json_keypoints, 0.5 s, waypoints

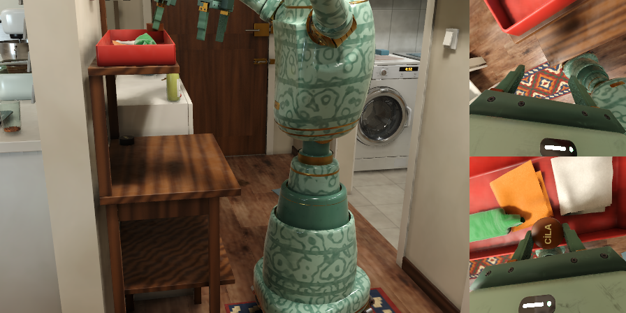R 547 -123 1221, 30 0 -95, 1 -100 1, 56. L 412 241 1211, 18 0 -98, -63 -77 -12, 88. Base. Camera 609 1613 1324, -18 -93 -31, -98 19 0
{"right": {"points": [510.9, -122.7, 1335.5, 546.5, -85.1, 1220.7, 547.6, -161.3, 1221.4]}, "left": {"points": [390.1, 241.4, 1328.9, 378.2, 200.2, 1204.6, 446.2, 282.5, 1217.3]}, "base": [0.0, 0.0, 0.000]}

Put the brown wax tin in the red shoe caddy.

{"right": {"points": [511.1, -118.0, 1323.1, 546.8, -86.0, 1208.4, 547.7, -150.6, 1208.9]}, "left": {"points": [390.3, 241.1, 1329.0, 378.4, 199.8, 1204.7, 446.5, 282.1, 1217.5]}, "base": [-0.1, 0.0, 0.000]}
